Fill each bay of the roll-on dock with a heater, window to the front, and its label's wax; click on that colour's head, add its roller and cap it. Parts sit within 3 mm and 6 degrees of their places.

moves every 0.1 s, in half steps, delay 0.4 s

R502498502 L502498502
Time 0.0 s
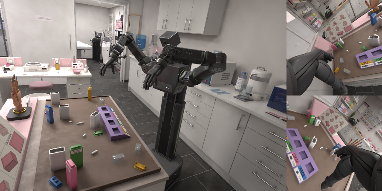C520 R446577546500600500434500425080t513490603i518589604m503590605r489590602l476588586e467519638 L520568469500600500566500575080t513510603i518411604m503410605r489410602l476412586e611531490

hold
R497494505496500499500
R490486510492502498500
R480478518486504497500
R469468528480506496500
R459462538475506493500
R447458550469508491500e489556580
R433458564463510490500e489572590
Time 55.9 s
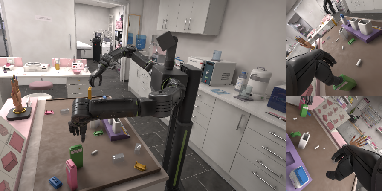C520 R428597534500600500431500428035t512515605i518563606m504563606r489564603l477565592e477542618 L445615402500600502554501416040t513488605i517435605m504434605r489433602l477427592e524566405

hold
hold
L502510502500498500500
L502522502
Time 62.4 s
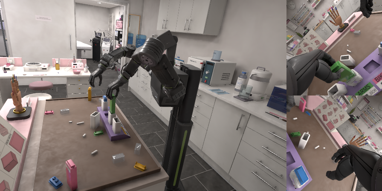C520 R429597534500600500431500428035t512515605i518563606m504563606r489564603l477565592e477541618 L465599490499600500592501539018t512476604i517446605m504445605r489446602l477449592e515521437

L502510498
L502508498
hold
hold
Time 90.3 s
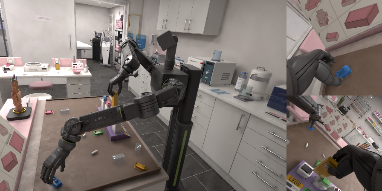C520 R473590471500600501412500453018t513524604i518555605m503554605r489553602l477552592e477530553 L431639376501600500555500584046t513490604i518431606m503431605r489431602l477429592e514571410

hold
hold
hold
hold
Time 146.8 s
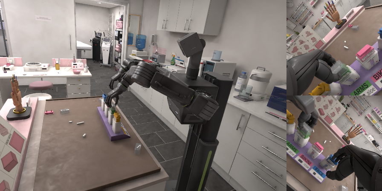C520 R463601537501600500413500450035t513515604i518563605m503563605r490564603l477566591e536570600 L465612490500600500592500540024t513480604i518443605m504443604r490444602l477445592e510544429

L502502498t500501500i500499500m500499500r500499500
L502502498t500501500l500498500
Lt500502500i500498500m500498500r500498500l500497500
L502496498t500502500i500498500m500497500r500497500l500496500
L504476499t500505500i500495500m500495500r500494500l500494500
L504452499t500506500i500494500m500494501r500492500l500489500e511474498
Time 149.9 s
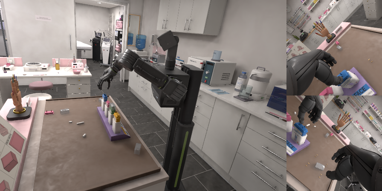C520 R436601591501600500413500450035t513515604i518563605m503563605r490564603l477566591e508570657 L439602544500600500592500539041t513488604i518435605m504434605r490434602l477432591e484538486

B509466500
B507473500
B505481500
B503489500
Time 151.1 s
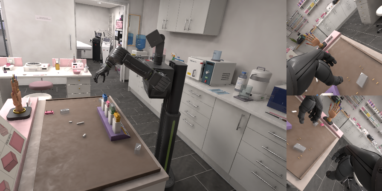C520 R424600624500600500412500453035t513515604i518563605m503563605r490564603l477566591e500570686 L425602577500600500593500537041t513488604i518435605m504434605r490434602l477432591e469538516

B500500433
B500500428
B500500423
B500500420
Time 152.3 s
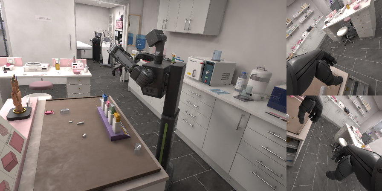C520 R477601681500600500400500508035t513515604i518563605m503563605r490564603l477566591e573570692 L452602641500600500598500481041t513488604i518435605m504434605r490434602l477432591e456538565

B500500439
B500500446
B500500454
B500500464
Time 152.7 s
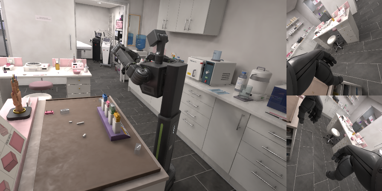C520 R509601695500600499406500533035t513515604i518563605m503563605r490564603l477566591e607570680 L475602662500600500590500457041t513488604i518435605m504434605r490434602l477432591e460538589

B500500473
B500500482
B500500491
hold
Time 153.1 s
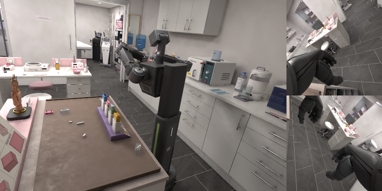C520 R527601699500600499411500545035t513515604i518563605m503563605r490564603l477566591e620570672 L489602671500600500583500445041t513488604i518435605m504434605r490434602l477432591e464538599

hold
L491494486
L479490473500502500500
L456482448500504500500e452474457
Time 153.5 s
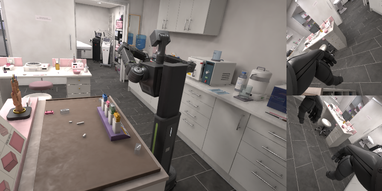C520 R535601700500600499414500551035t513515604i518563605m503563605r490564603l477566591e626570668 L496602674500600500580500440041t513488604i518435605m504434605r490434602l477432591e466538604

L434476425500506500500t500502500i499497500m500497500r500497500l500497500e445446429
L418478405500508500500t500503500i499496500e446426407
L412486395500508500500i500497500e442434396
L411494391500508500500e435452392
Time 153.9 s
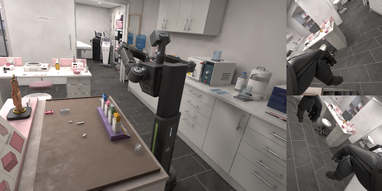C520 R535601700500600499414500551035t513515604i518563605m503563605r490564603l477566591e626570668 L494602673500600500580500440041t513488604i518435605m504434605r490434602l477432591e464538603

L408498393498508500500e434468388
L408498393498508500500e431482383
L408500393498510500500e430496377
L408502393498510500500e431510373
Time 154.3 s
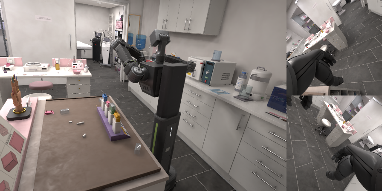C520 R535601700500600499414500550035t513515604i518563605m503563605r490564603l477566591e626570668 L482599660500600500577500436046t513490604i517431605m504431605r490431602l477429591e455528589

L406508392498508502500e434524367
L406516392498508502500e439538364
L408526393500508502500e436564358
L408532393500508500500e442588351
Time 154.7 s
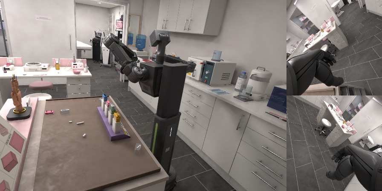C520 R535601700500600499414500550035t513515604i518563605m503563605r490564603l477566591e626570668 L467598643500600501574500432046t513490604i518431605m504431605r490431602l477429591e443524569

L410536393500508500500e449614344
L410536393498508500500e466634340
L410538393498508502500e489646340
L410536395498510502500e513652343
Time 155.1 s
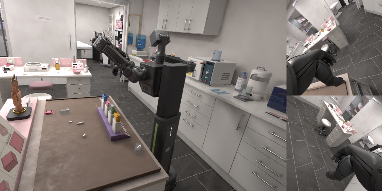C520 R535601700500600499414500550035t513515604i518563605m503563605r490564603l477566591e626570668 L450601623500600501570500428046t513490604i518431605m504431605r490431602l477429591e429533540

L410536393500508502500e539644355
L408536393500508500500
L408536393500508500500
L410536395498508502500
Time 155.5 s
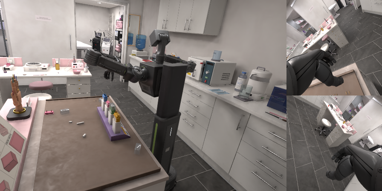C520 R535601700500600499414500550035t513515604i518563605m503563605r490564603l477566591e626570668 L436606608500600501566500425046t513490604i518431605m504431605r490431602l477429591e425550519

L410534395498508502500e571568423
L410534395498508502500e566554440
L410534393500508502500
L410536395500510502500
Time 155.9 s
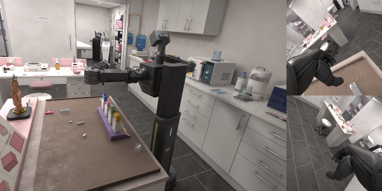C520 R535601700500600500414500550035t513515604i518563605m503563605r490564603l477566591e626570668 L421613591501600501562500422046t513490604i518431605m504431605r490431602l477429591e433573496

L412536395500510502500
L412536395500510502500e528520483
L410534395500508502500e518520492
L410532395500508502500e506514499
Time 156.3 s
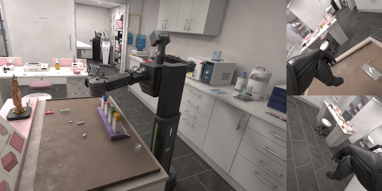C520 R535601700500600500414500550035t513515604i518563605m503563605r490564603l477566591e626570668 L404619571501600500558500418046t513490604i518431605m504431605r490431602l477429591e447586483

L410534395498508502500e495506505
L411534397498508502500e485500511
L411534397498508502500
L411534397500510502500
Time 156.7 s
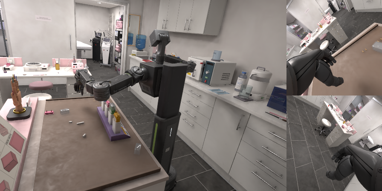C520 R535601700500600500414500551035t513515604i518563605m503563605r490564603l477566591e626570668 L388625554501600501553500415046t513490604i518431605m504431605r490431602l477429591e451589481

L411534397500510502500
L411534397500510500500
L417532401498508500500e418430569
L427522411498506502500e414422588
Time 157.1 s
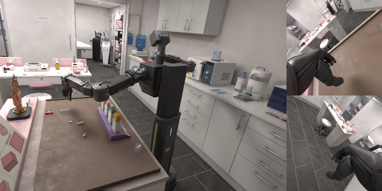C520 R535601700500600500414500551035t513515604i518563605m503563605r490564603l477566591e626570668 L375631539501600500550500413046t513490604i518431605m504431605r490431602l477429591e449589482

L440508428497504505500
L458498458
hold
hold
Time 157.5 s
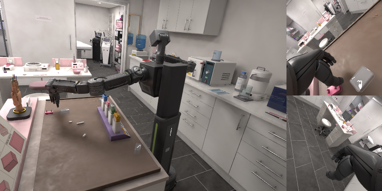C520 R535601700500600500414500551035t513515604i518563605m503563605r490564603l477566591e626570668 L359638520503600502544500410046t513490604i518431605m504431605r490431602l477429591e436578493

L498498500
hold
hold
hold
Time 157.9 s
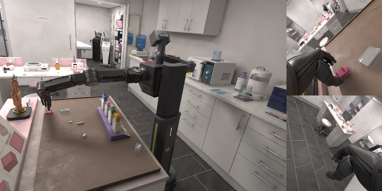C520 R535601700500600500414500551035t513515604i518563605m503563605r490564603l477566591e626570668 L353639513501600501543500410046t513490604i518431605m504431605r490431602l477429591e429575502

hold
hold
L506508501500502502500
L505520503500504502500
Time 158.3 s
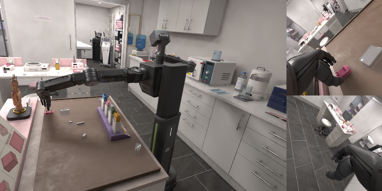C520 R535601700500600500414500551035t513515604i518563605m503563605r490564603l477566591e626570668 L352639513501600500543500410046t513490604i518431605m504431605r490431602l477429591e429575503

L505536503
L504544501t500496500i500503500m500503500r500503500l500504500
L504540501t500491500i500508500m500508500r500508500l500510500
L504528499t500487500i500512500m500512500r500512500l500513500
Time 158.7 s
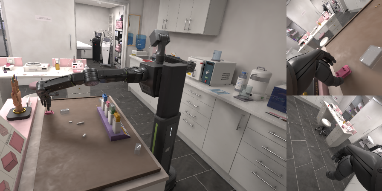C520 R535601700500600500414500551035t513515604i518563605m503563605r490564603l477566591e626570668 L352640513500600500542500409046t513490604i518431605m504431605r490431602l477429591e429575503

L504514499t500489500i500512500m500512500r500512500l500511500
Lt500499500i500502500m500501500r500506500l500504500
Lt501492498i500505499m500502499r500505500l500503500
Lt500497500i500503500m500504500
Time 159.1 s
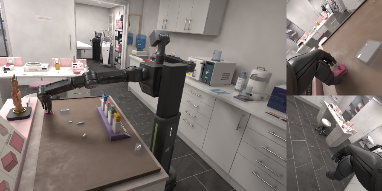C520 R535601700500600500414501551035t513515604i518563605m503563605r490564603l477566591e626570668 L352647513500600500541500409032t513483605i518438606m504438605r490438603l476438591e428580505

Lm500505500
Lt500499500i500501500m500499500l501503500
Lt501489497i499505498m500500499r500502499
Lt502481493i499509496m500502498r500503499
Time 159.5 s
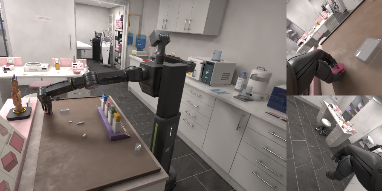C520 R535601700500600500414500551035t513515604i518563605m503563605r490564603l477566591e626570668 L353648513500600500541500409020t513477604i518444605m504443605r490445603l476444592e428581505

Lt502479492i499511496m500504498
Lt501479492i500513496m500506498r500503499l500501500
L507490506500498500500t500481493i500514496
L513476517500494500500l500501500
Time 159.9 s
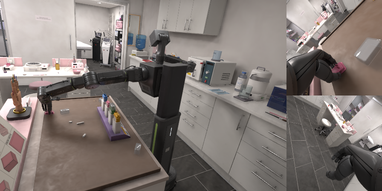C520 R535601700500600500414500551035t513515604i518563605m503563605r490564603l477566591e626570668 L353648513500600500541500409019t514476604i517444605m504444605r489446602l477447592e428581505

L524452540500488500500
L535430565500482500500
Re500502500 L544412583500476502500e562468419
L546404592500474502500e557472434
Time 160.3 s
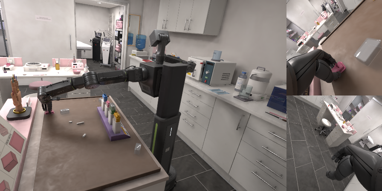C520 R535601700500600500414501551035t513515604i518563605m503563605r490564603l477566591e626570668 L353647514500600500542500409017t514475604i518444605m503445605r489446602l477447591e428580504

L548402594500474502500
L550404594502474502500
L550406594502472500500
L550406592502472500500
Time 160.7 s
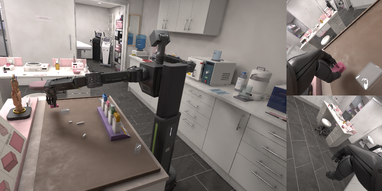C520 R535600699500600500414500551035t513515604i518563605m503563605r490564603l477566591e626570668 L359635526500600499553499415017t514475604i518444605m503445605r489446602l477448591e439573489

L550406592502472498500
L550408592502472498500
L550410592502472498500
L550412592502472500500
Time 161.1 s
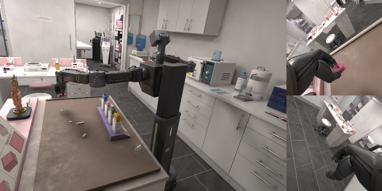C520 R535601700500600500414500551035t513515604i518563605m503563605r490564603l477566591e626570668 L366621540499600499564500423017t514475604i518444605m503445605r489446602l477448591e444571485

L550428592500472500500
L548446590500472500500
L544468583500474500500t499481493m500505499
L537484569502478500500
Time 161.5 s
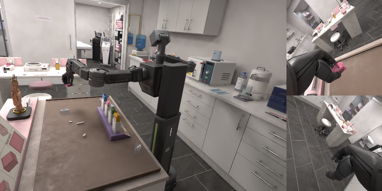C520 R535601700500600500414501551035t513515604i518563605m503563605r490564603l477566591e626570668 L374605556500600499575500434017t514475604i518444605m503445605r489446602l477448591e443569485

L525496546
L513498523
L507500508500498498500
hold
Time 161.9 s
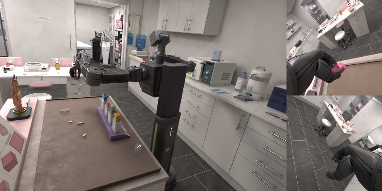C520 R535601700500600500414500551035t513515604i518563605m503563605r490564603l477566591e626570668 L382597570500600499585500447017t513475604i518444605m503445605r489446602l477448591e437570492

hold
hold
hold
hold
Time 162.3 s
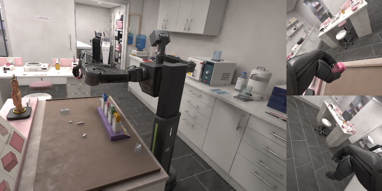C520 R535601700500600500414500551035t513515604i518563605m503563605r490564603l477566591e626570668 L384597575500600500587500451017t513475604i518444605m503445605r489446602l477448591e434571496

L504498501
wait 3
L502500498
hold
hold
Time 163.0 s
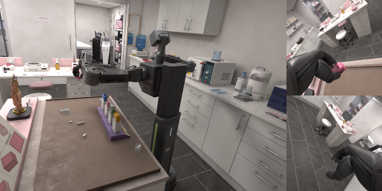C520 R535601700500600500414500551035t513515604i518563605m503563605r490564603l477566591e626570668 L384597575500600500587500451017t513475604i518444605m503445605r489446602l477448591e433571496

B500500501
B500500507
B500500515
B500500524
B500500532
B500500539
B500500546
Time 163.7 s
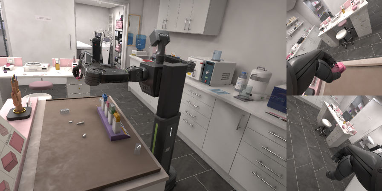C520 R532601700500600500413500549035t513515604i518563605m503563605r490564603l477566591e624570669 L384597572500600500588500453017t513475604i518444605m503445605r489446602l477448591e435571494

B500500553
B500500560
B500500566
B500500571
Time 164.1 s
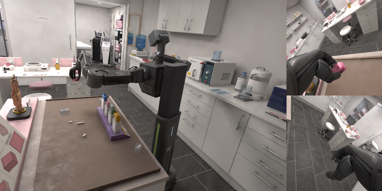C520 R517601697500600500408500539035t513515604i518563605m503563605r490564603l477566591e612570677 L384597554500600500593500463017t513475604i518444605m503445605r489446602l477448591e443571482

B500500575
B501500579
B501500582
B500500584
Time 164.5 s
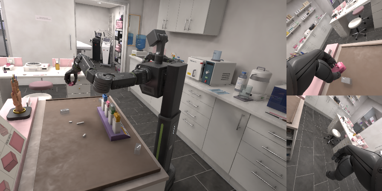C520 R493601689500600500402500521035t513515604i518563605m503563605r490564603l477566591e589570687 L389597524500600500598500481017t513475604i518444605m503445605r489446602l477448591e460571464

B500500585
B500500586
B500500586
B500500585
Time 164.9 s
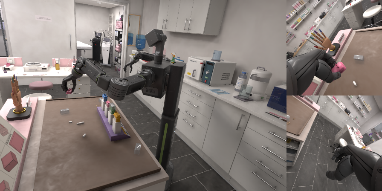C520 R467601675501600500400501500035t513515604i518563605m503563605r490564603l477566591e566570693 L400597492500600500600500501017t513475604i518444605m503445605r489446602l477448591e479571450

B500500583
B500500580
B500500577
B501500573
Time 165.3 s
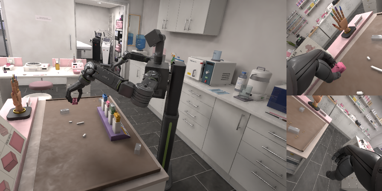C520 R439601649501600500404501472035t513515604i518563605m503563605r490564603l477566591e525570693 L426597454500600500596500529017t513475604i518444605m503445605r489446602l477448591e517571435

B500500568
B500500562
B500500556
B500500549
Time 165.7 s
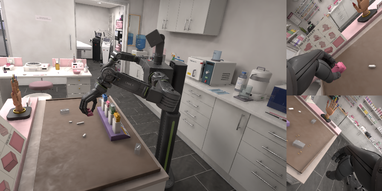C520 R424601625501600500411501454035t513515604i518563605m503563605r490564603l477566591e503570687 L450597432500600500588500548017t513475604i518444605m503445605r489446602l477448591e540571431

B500500542
B500500534
B500500527
B500500519
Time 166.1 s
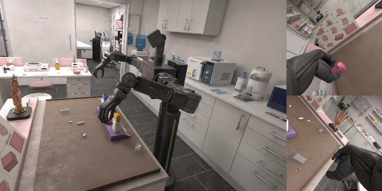C520 R414601600501600500422501437035t513515604i518563605m503563605r490564603l477566591e476570674 L477597415500600500577500564017t513475604i518444605m503445605r489446602l477448591e569571433

B500500511
hold
hold
hold
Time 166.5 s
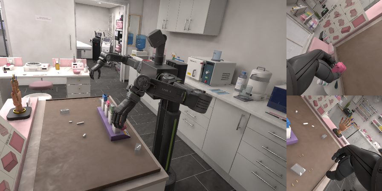C520 R412601590501600500427501431035t513515604i518563605m503563605r490564603l477566591e469570669 L489597410500600500572500570017t513475604i518444605m503445605r489446602l477448591e578571435

R500500490500498500500 L498498512
R500498473500494500500 L492498527500504500500
R494498441500486500500 L482498557500506500500
R492498414500478500500t500503500i500498500m500497500r500497500l500497500 L472500582500510500500
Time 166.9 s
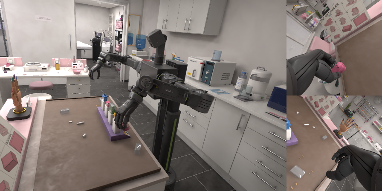C520 R411601588500600500428500431035t513515604i518563605m503563605r490564603l477566591e467570668 L490597410500600500571500571017t513475604i518444605m503445605r489446602l477448591e580571436

R490500404500476500500t500504500m500499500 L470500592500510500500t499481493m500505498r501503499
R491500408500478502500t500502500m500498500 L471500588500510500500
R492502414500480502500t500505500i500497500m500499500e461488461 L474498582500510502500e471494492
R492510410498478502500t500500501i500499500e446484435 L473498588500510502500e469482493
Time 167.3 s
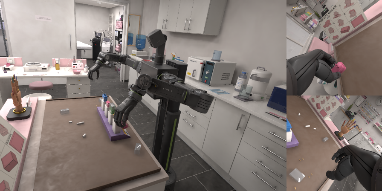C520 R410600581501600501433501426034t513516604i518563605m503563605r490564603l477565591e461568663 L488597417500600500573500569017t513475604i518444605m503445605r489446602l477448591e578571435

R490522402498476500500t500499500e442484426 L470496596500512502500e460468494
R489540389500472500500t500498500i500501500 L466498605502512500500e451456492
R488556383500472500500 L462498611502514500500e438450493
R487564379500470502500 L461498615500514500500e430448493
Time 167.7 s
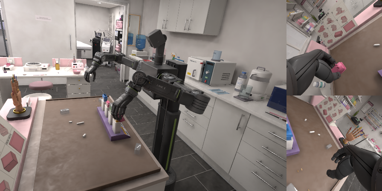C520 R408601567500600501441501419028t513519604i518560605m503561605r490561603l477563591e453565656 L483597430500600499576500565017t512475604i518445605m503445605r490446602l477448591e575571434

R487568379498470502500 L463498617500514500500e423440498
R487570379498470502500 L463500619500514500500e415426507
R489570377498470502500 L462500621502514500500e410412518
R487570377498470502500 L463498619502514500500e407398532
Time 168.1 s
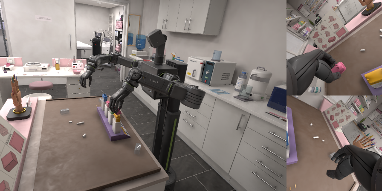C520 R406608549501600501455501411030t513518605i518560605m503561605r490561603l477563591e443563642 L477597447500600499581501559017t512475604i518445605m503445605r490446602l477448591e568565432

R487570377498470502500 L461498618502514502500e404390547
R487570377498472502500 L461498616500514502500e400398557
R487570379498472502500 L461498618500514502500e395420560
R487566379498472502500 L463506619502514500500e393444561
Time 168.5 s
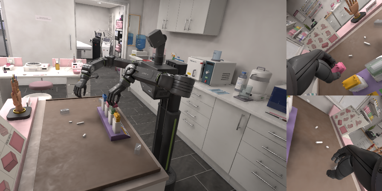C520 R403621525501600501473501404030t513518605i518560605m503561605r490561603l477563591e433569618 L470597469500600499586501552017t512475604i518445605m503445605r490446602l477448591e550549434

R486562381500470502500 L460516620502514500500e390456567
R490548400500476502500 L461536618502514500500t501480493e385462580
R497532428498482502500 L461556616502514502500e380478585
R500516461 L469564600502512502500
